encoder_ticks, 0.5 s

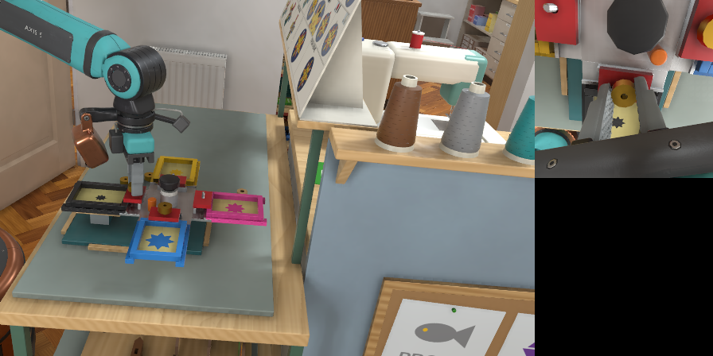R joints 36 9 92 0 78 133, 623 -403 108, 0 0 -100, 20 -98 0, 23. Camera 641 -1324 620, 22 86 -46, 97 -19 11
2453,2154,3096,2046,2938,3559,23

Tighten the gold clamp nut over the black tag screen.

2454,2153,3096,2050,2940,2955,36
